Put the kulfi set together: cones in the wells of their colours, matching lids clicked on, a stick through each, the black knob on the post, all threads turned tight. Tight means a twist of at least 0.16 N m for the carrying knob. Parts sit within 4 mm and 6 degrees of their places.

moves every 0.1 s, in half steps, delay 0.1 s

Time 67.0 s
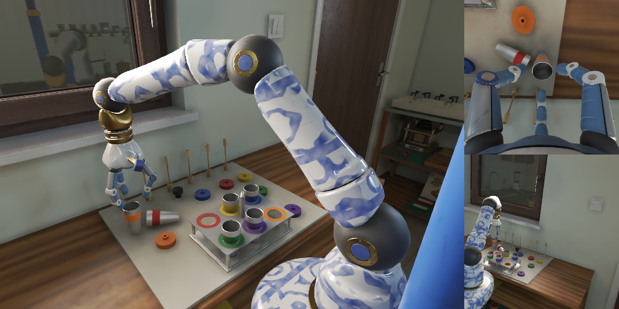C525 R438600402500600500402500481055t500464646i531518646m469518647e512517374

R500510500
hold
R500500500
hold
hold
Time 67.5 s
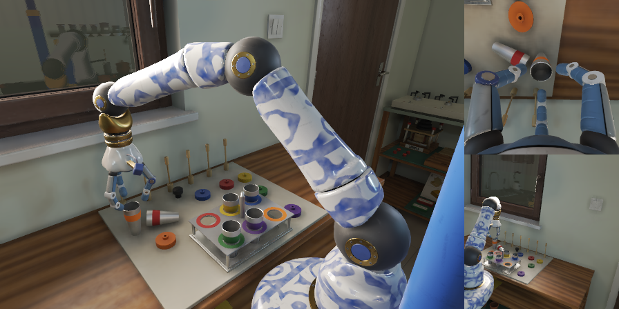C525 R437601402500600500402500481055t500464646i531518646m469518647e511518374

R500506500
R501514503t500502500i498499500m502498500
R501524503t500504500i496498500m504497500
R500528500m504497500
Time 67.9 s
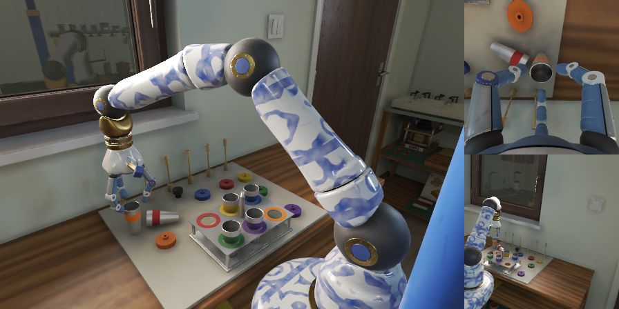C525 R437604402500600500402500481052t500466646i529517646m471517647e511518375

R500524500t500504500i496498500m504498500
R500514500t500504500i496498500m504498500
R502506501t500504500i496498500m504498500
Rt500502500m504498499
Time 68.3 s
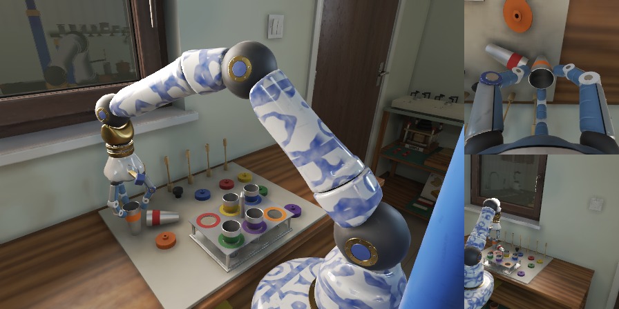C525 R437608402500600500402500481042t500471646i525515646m475514647e510519375

R500500500t500511496i486492494m515491493
Rt500520492i475485487m525485486
R500498500t500521491i474485486m525485486
R500486500t500519492i477487488m523487488
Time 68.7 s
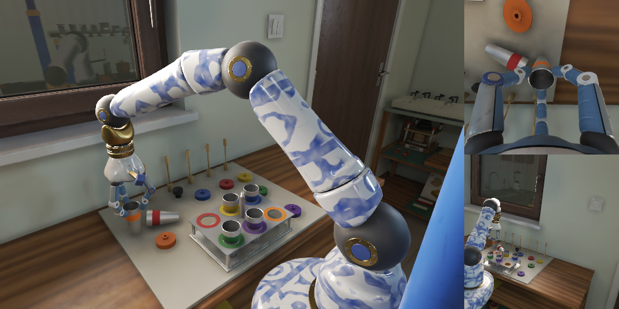C525 R437608402500600500402500481036t500473646i523512645m478513645e510519375

R503470499t500517493i478489489m520488490
R512444500t500516494i480490490m519489491
R522420501t500515494i481490491m518489492
R546414500t500514494i482490491m517490492
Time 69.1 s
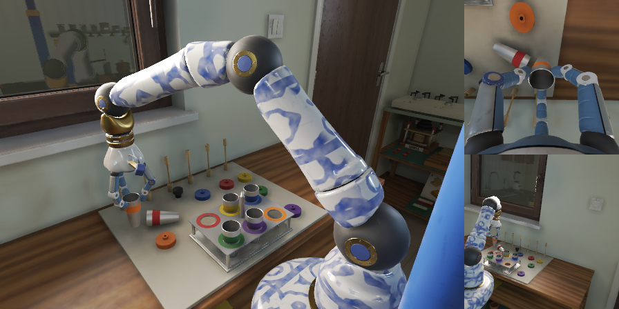C525 R440597402499600500402500481036t500473646i523513645m478513646e514515373

R568420501498498499500t500513495i483490492
R586432502498494499500i484491493m516490493
R597448503501492498500
R604462503501492498500m515490493
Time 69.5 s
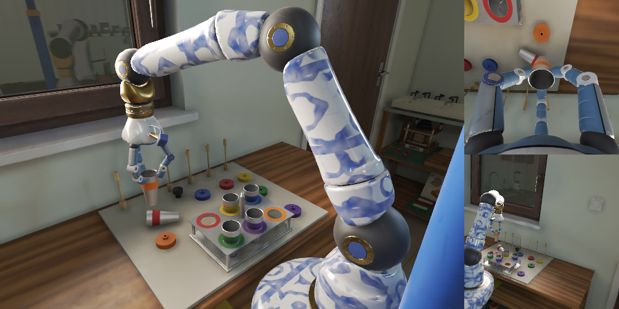C525 R457582403499600500403499477036t500473646i523513646m478513646e529504367

R609470501499494497500t500512495
R611474502499494497500i485491493m515491493
R610476504498494499500
R610476504498494499500
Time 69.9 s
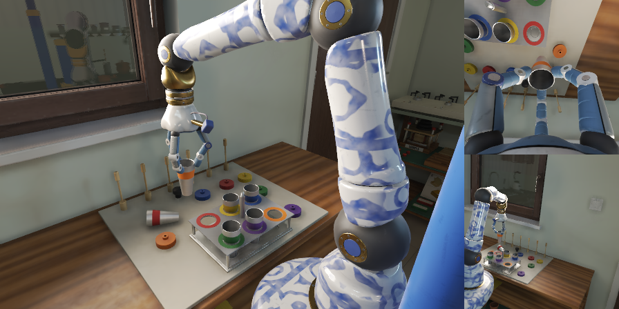C525 R480576403499600500404499473036t500473646i523513646m478513646e545497355

R611478502499494497500
R611478502499494497500
R610478504499494497500t500513495i484491493m515490493
R612480505499492497500
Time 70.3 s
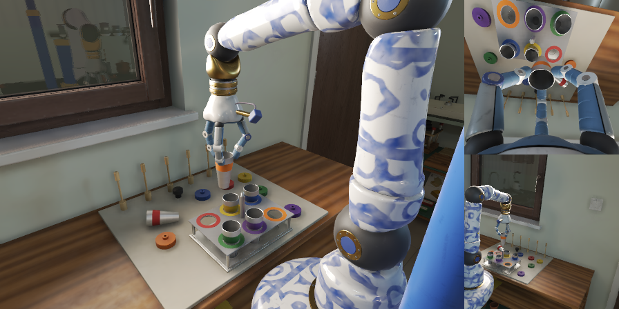C525 R504571403499600500405499468036t500473646i523513646m478513646e556494342

R613488503499492497500
R608506503498494499500
R599530502498496499500
R565560502501498498500
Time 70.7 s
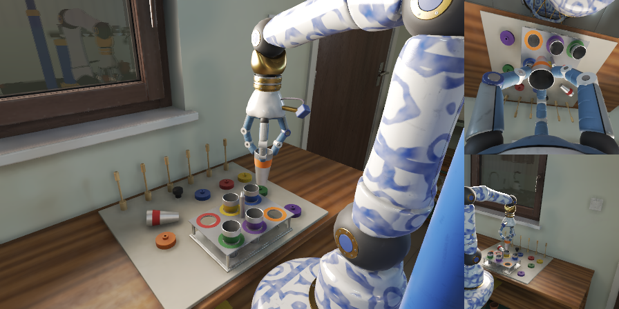C525 R527572404499600499407499464036t500473646i523513646m478513646e562495332

R530582503
R510580503
R504566500
R501544498
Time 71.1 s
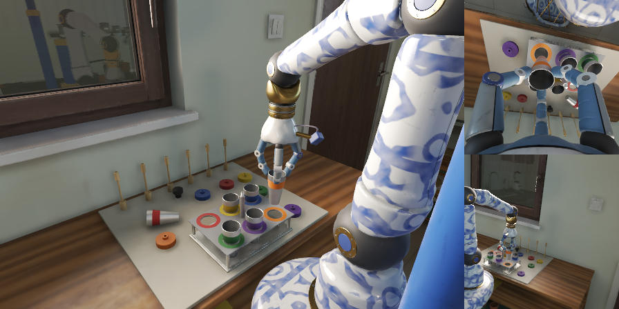C525 R531589404500600500407500464036t500473646i523513646m478513646e561495335

R500524500
R500510500
R500504500
hold
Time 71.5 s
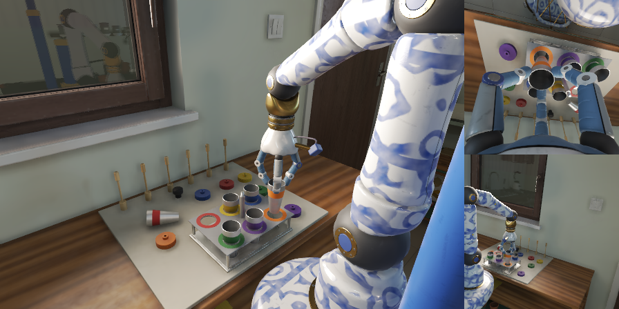C525 R531592404500600500407500464036t500473646i523513646m478513646e561494336

hold
hold
R500508500
R500520500
R502536501
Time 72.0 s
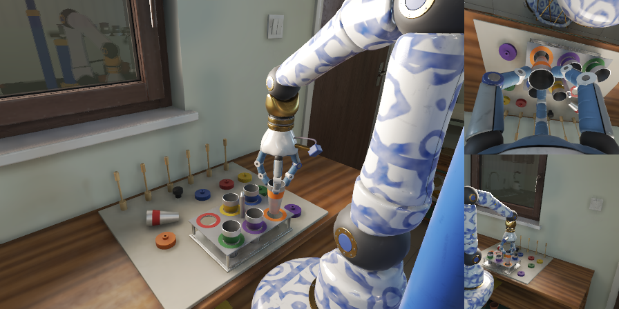C525 R531594404500600500407500464036t500473646i523513646m478513646e560494337

R503548499
R502546501
R500538500
R500526500
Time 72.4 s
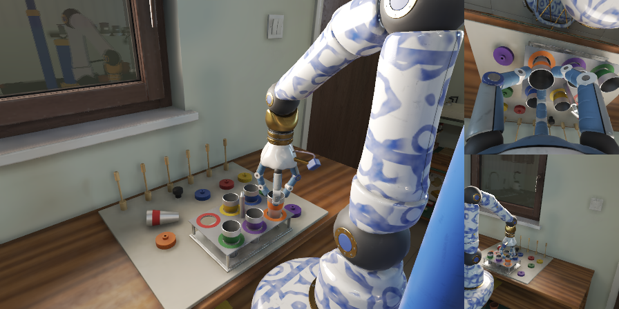C525 R531603404500600500407500464036t500473646i523513646m478513646e558494343

R501518498t500510497i488493495m511493496
R500510500t500503499i496498499m504498499
Rt500499500i501500500m499500500
R500502500t500499500i501501500m499501500
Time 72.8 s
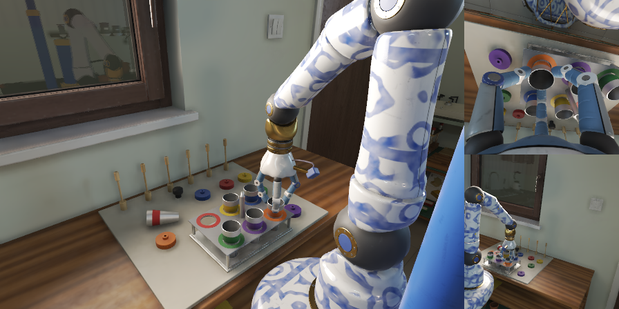C525 R531606404500600500407500464038t500472646i523513646m477513646e557494344

Rt500498500i501501500m498501500
Rt500498500i502501500
Rt500494500i505503500m494503500
Ri506503500m494503500
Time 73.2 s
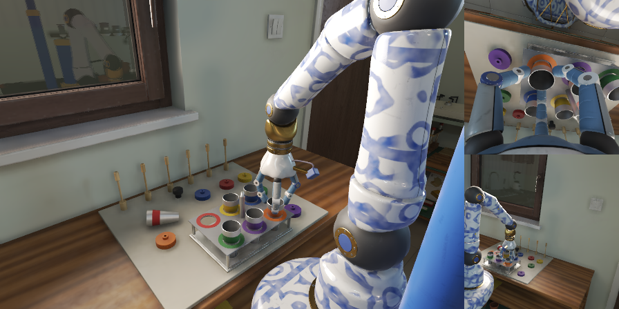C525 R531607404500600500407500464042t500470646i525515646m475514646e557494344

Rm495503500
R500498500t500498500
R500486500
R498472499t500496500i503502500m497502500
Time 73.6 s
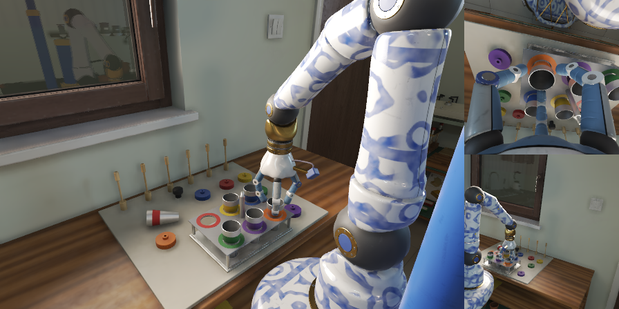C525 R531606404500600500407500464054t500465646i531517646m470517646e558494344

R488450500t500494500i505503500m495503500
R471432502
R443436505
R417450505498498499500
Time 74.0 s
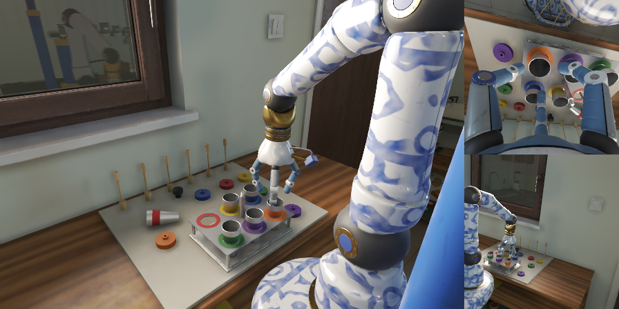C525 R527595404500600500407500464064t500459646i535520646m465520646e559494340

R415470505497486496500
R426486505498474495500
R429496504498468495500
R422500505498464495500
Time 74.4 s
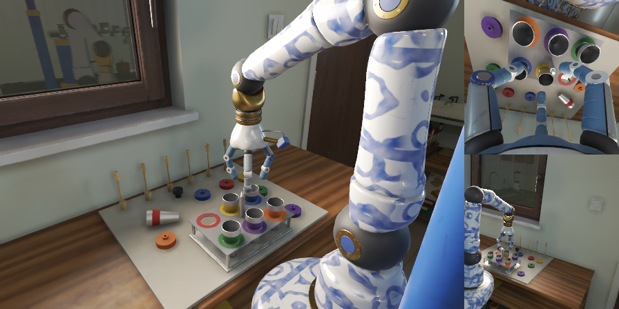C525 R510589405504600500412503452065t500459646i535520646m465520646e553495348

R412504506498464495500
R402508508498464495500
R396512506498466495500
R394516505498466495500
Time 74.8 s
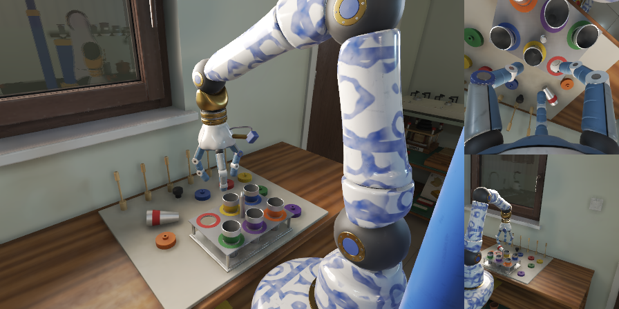C525 R490590407509600499429506430065t500459646i535520646m465520646e541499360

R394518505497466496500
R396518506497466496500
R400518507500464496500
R408520506500464496500
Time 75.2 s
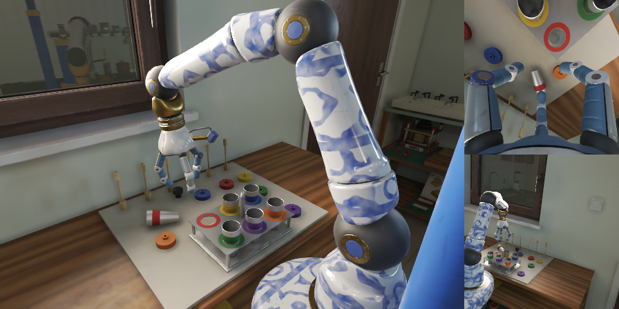C525 R467594408514599500449507414065t500459646i535520646m465520646e525508372

R413522504500470496500
R416526506499476497500
R424538506500486500500
R435550505500494500500
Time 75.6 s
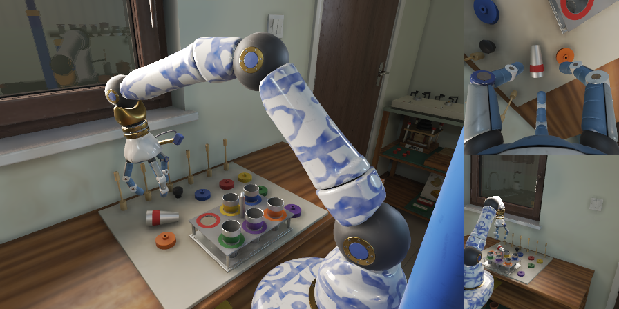C525 R449599409517598503468508406065t500459646i535520646m465520646e510521377

R461556504
R487554502
R502540501
R502524501
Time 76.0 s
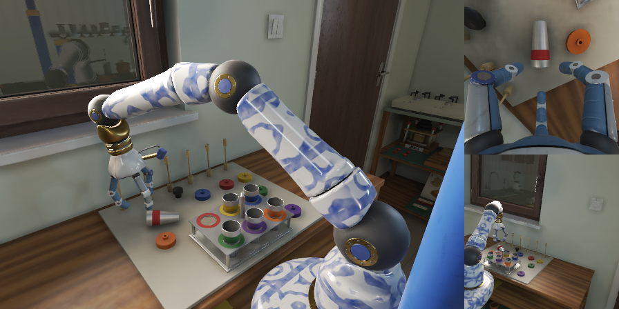C525 R442611410518598503469508405065t500459646i535520646m465520646e504528379

R500510500
R500502500
hold
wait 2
R499510502
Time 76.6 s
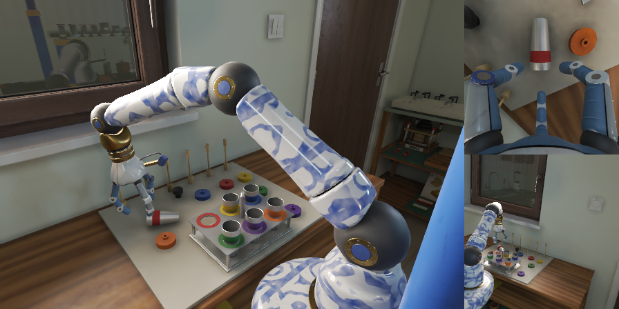C525 R442613410517598503469508405065t500459646i535520646m465520646e504528380

R497522501
R497534501
R497540501
R497534501
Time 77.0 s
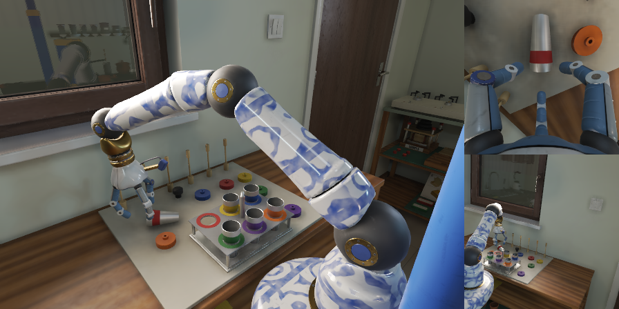C525 R441619410517598503469508405065t500459646i535520646m465520646e502531381

R500522500t500502500i498499500m502499500
R500510500t500508500i493496500m507496500
R500502500t500511500i490495500m510494500
Rt500511500i490495500m510495500
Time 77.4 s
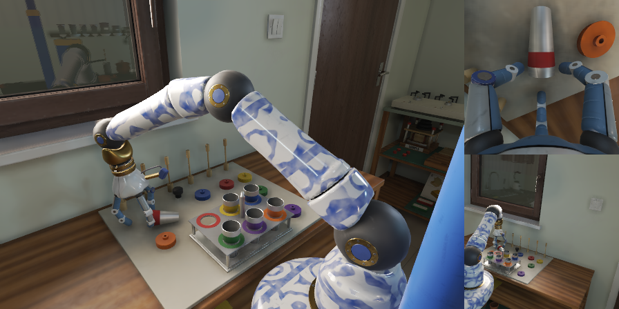C525 R441623410517598503469508405057t500463646i532518646m468518646e502532381

Rt500501500i497499500m503499500
Rt500500499i499499500m501500500
Rt500502499i497497499m502499499
R502498501t500503500
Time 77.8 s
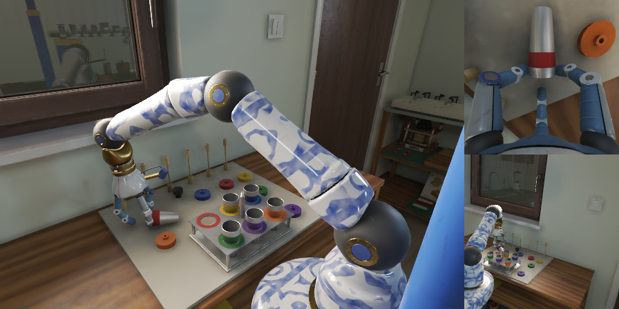C525 R441623410517598503469508405047t500468646i527517647m474515646e502532381

R504488500
R508474502
R517458502i499499500
R525448505t500501500i499499500
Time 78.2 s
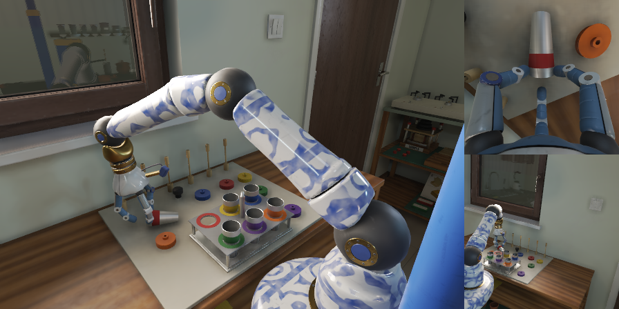C525 R442619410517598503469508405041t500470646i525514646m476514645e504529380

R536448509
R541456509500500500500t500499500i500500501m499501501
R527476506t500501500i499499500m500500501
R511492501
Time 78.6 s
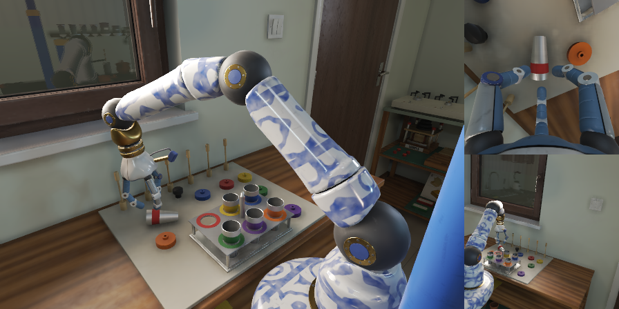C525 R450609412517599503469508405041t500470646i525514646m476514646e511521379

Rt500499500i499500500m499500500
Rt500501500i499499500m501499500
R498500499
R493506501499500502500t500497500i503502500m498501500
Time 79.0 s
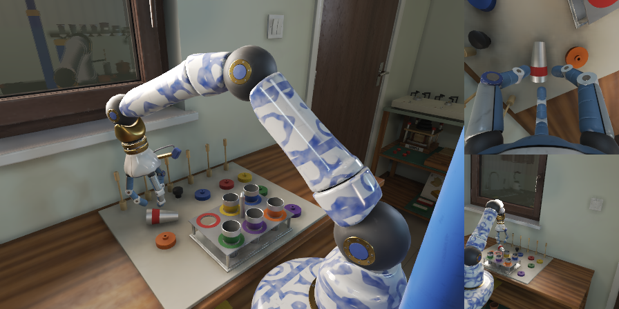C525 R450609412517599503469508405039t500471646i523513646m476514646e511521379

R487510499500500504500t500491500i509505500m492505500
R479516500499502506500t500488500i512507500m489507500
R473518499499502506500
R473520499499502506500
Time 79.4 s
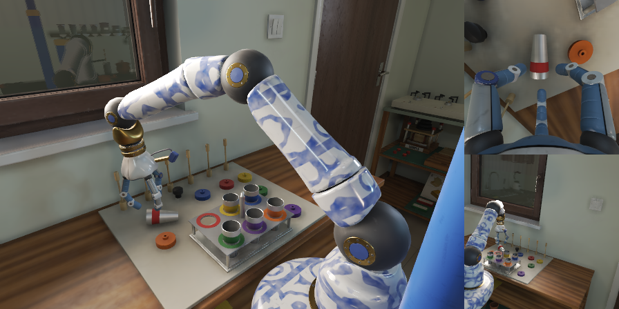C525 R446612412513599502468507405061t500461646i533519646m467519646e509524380

R476518498499502506500
R484512500m499500500
R490508501501500503500
R496502500
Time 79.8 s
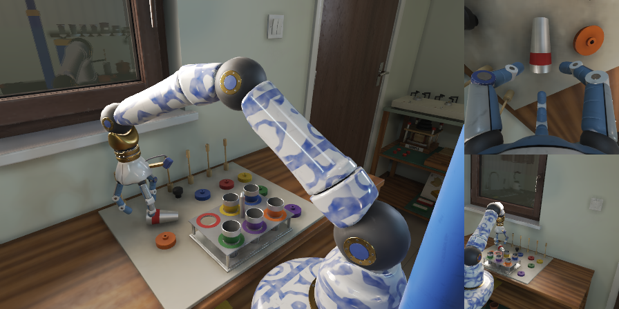C525 R442615412511599502467505406065t500459646i536520646m465520646e507526381

R498500499
hold
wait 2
R499510502
R499520502
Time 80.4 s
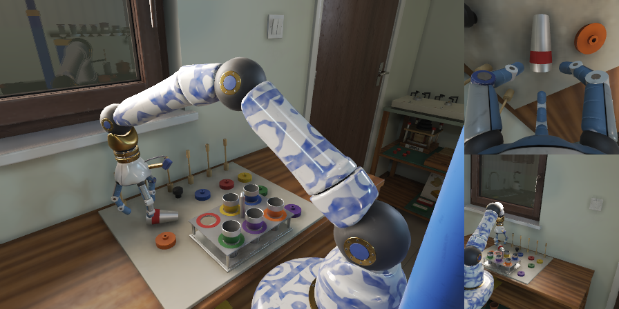C525 R441615412510599502467505406065t500459646i536520646m465520646e507527381

R498532499
R498536499
R499530502
R502520501t500502500i498499500m502499500
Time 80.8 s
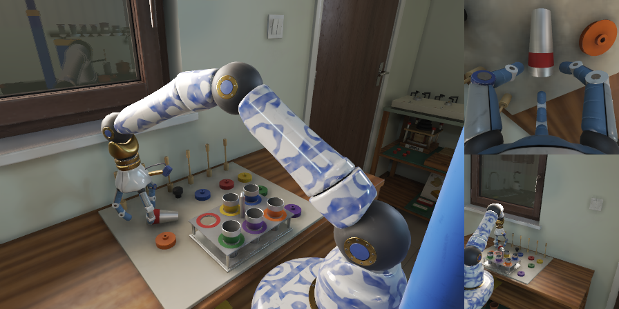C525 R441622412510599502467505406065t500459646i536520646m465520646e505529382

Rt500508500i493496500m507496500
Rt500511500i490494500m510494500
Rt500511500i490494500m509494500
R500500500t500502499i497498499m503498499
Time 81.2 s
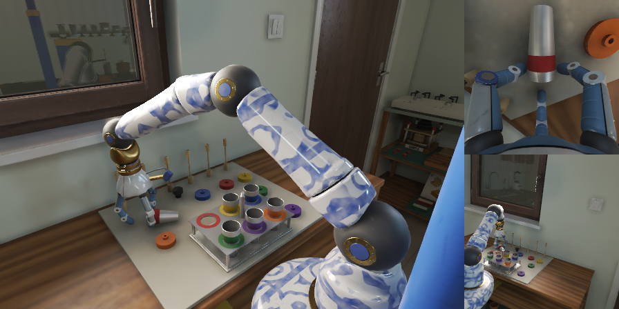C525 R441624412510599502467505406049t500468646i529516646m472516646e505530383

Rt500501499i498499499m502499499
Rt500502499i496497499m503499499
R500498500i497498500
R503488499t500503500m502499500
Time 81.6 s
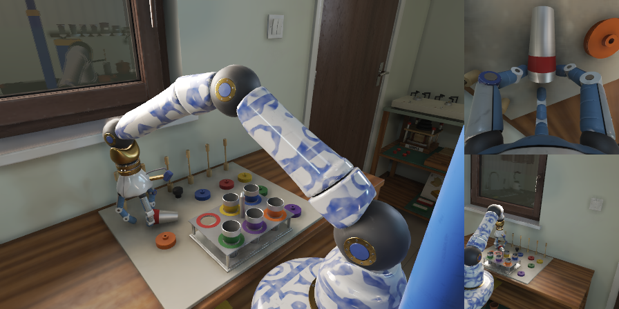C525 R441624412510599502467505406044t500469646i527516646m476514646e505530383

R506478501
R511468501499500497500i498497499
R514460503500500496500
R520458504501500489500
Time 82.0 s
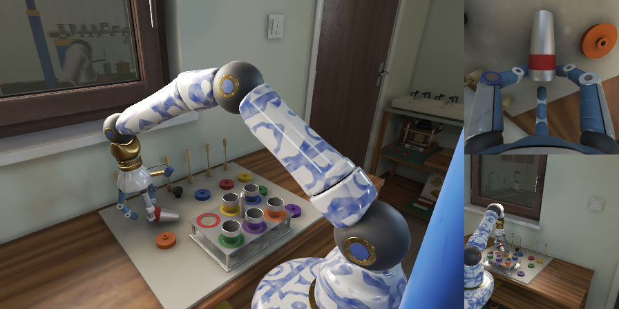C525 R443619412511599502467506406043t500470646i526516647m477514646e507527382

R525462505503500486500
R528468504503500486500
R532470504502500485500
R533472507502500485500
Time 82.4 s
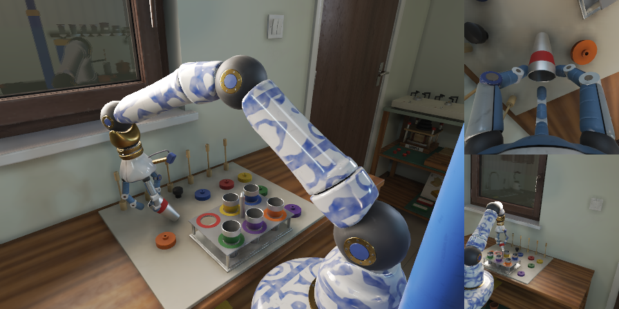C525 R449611413520598504468511406042t500470646i526516647m477514646e508524380

R528474507502500488500
R519478503
R509484500
R502492501
